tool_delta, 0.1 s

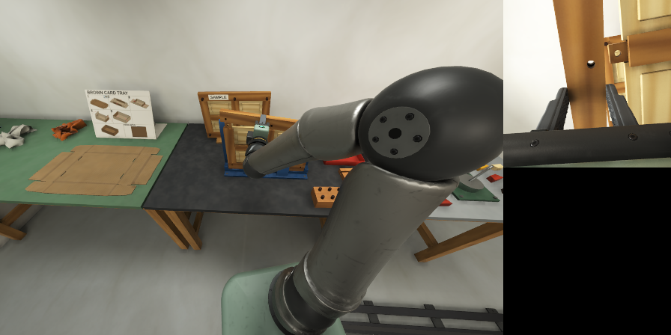R 40 354 558, 12 0 99, -8 100 1, 45. Base. Head -9 47. Camera 705, 0 73 68, 100 0 0

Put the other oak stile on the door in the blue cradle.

R498495503500493492490 B500500500
